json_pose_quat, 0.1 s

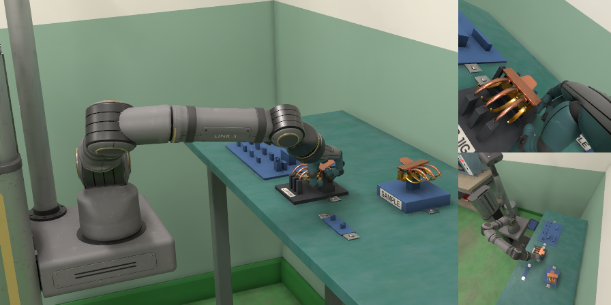R 469 -218 831, 12 21 -97, 95 26 17, 11, tips 14 23 91, 14 56 92, 5 36 62. Base. Camera -163 -1524 1399, 30 90 -32, 94 -33 -5
{"arm": {"position": [0.469, -0.218, 0.831], "rotation": [0.016, -0.597, -0.793, -0.121], "gripper": 0.011, "thumb": [0.014, 0.023, 0.091], "index": [0.014, 0.056, 0.092], "middle": [0.005, 0.036, 0.062]}, "base": [0.000, 0.000, 0.000]}

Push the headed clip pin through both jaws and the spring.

{"arm": {"position": [0.470, -0.223, 0.831], "rotation": [0.016, -0.596, -0.794, -0.120], "gripper": 0.010, "thumb": [0.014, 0.024, 0.090]}}
